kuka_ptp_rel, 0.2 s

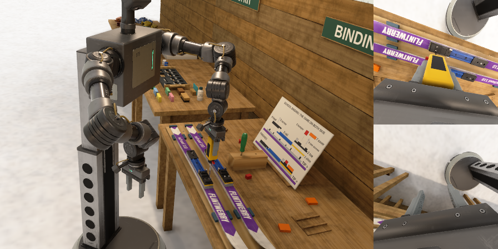R joints 77 56 -121 135 -63 -34 -90, 282 -341 953, 0 0 -100, -95 31 0, 58. L joints 93 -7 -113 82 -68 7 42, 494 -25 1039, 0 1 -100, -68 74 1, 42. Torso joints 915. Base. Camera 840 -1385 1836, -30 85 -44, 93 37 8

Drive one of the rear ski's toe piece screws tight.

R: PTP_REL {A1 -0.01, A2 0.04, A3 0.02, A4 -0.07, A5 0.04, A6 0.06, A7 -0.12}
L: PTP_REL {A1 0.07, A2 -0.08, A3 0.01, A4 0.08, A5 -0.07, A6 -0.23, A7 0.20}
L: GRIP(31.8)
